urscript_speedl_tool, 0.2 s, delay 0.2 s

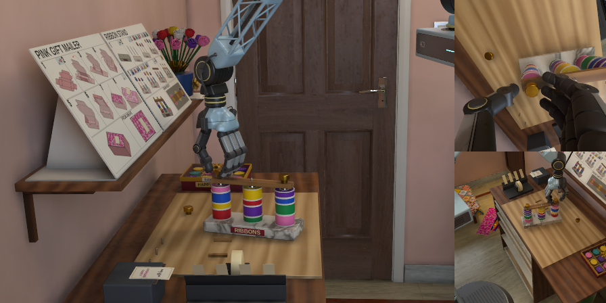R -46 488 1721, 0 100 0, 83 0 -56, 43, tips 0 -34 176, 30 32 178, 0 32 178, -30 32 178. Camera 680, -1 25 97, 100 4 0

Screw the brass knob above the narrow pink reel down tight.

speedl(in_tool([-0.005, -0.001, 0.004, 0.00, 0.01, -1.71]), a=5)
rq_move(183)
set_thumb([0.000, 0.000, 0.000])
set_index([0.000, 0.000, 0.000])
set_middle([0.000, 0.000, 0.000])
set_ring([0.000, 0.000, 0.000])
